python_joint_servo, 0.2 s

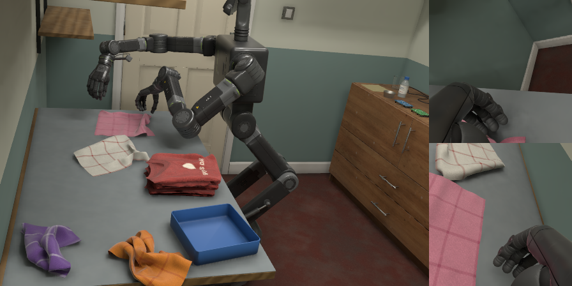R joints 85 28 -83 68 101 -57 -32, 598 -80 96, 0 0 -100, 41 91 0, 34, tips 15 22 124, 21 72 125, 4 72 125, -12 72 122, -28 74 109. L joints 51 13 -66 113 31 -84 35, 384 -86 38, 1 0 -100, -71 71 -1, 32, tips 15 -23 124, 21 -70 125, 4 -70 125, -12 -71 121, -28 -73 109. Torso joints 274. Base. Camera 636 1921 784, -26 -88 -40, -96 23 13
right.servo_j([1.490, 0.489, -1.456, 1.192, 1.758, -0.998, -0.554])
right.gripper.move(0.034)
right.move_thumb(0.015, 0.022, 0.124)
right.move_index(0.021, 0.072, 0.125)
right.move_middle(0.004, 0.072, 0.125)
right.move_ring(-0.012, 0.072, 0.122)
right.move_little(-0.028, 0.074, 0.109)
left.servo_j([0.883, 0.220, -1.155, 1.978, 0.538, -1.465, 0.609])
left.gripper.move(0.032)
left.move_thumb(0.015, -0.023, 0.124)
left.move_index(0.021, -0.070, 0.125)
left.move_middle(0.004, -0.070, 0.125)
left.move_ring(-0.012, -0.071, 0.121)
left.move_little(-0.028, -0.073, 0.109)
torso.move(0.274)
base.move(0.000, 0.000, 0.000)

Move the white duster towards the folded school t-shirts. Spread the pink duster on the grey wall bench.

right.move_index(0.021, 0.072, 0.126)
left.servo_j([0.889, 0.222, -1.148, 1.989, 0.548, -1.478, 0.611])
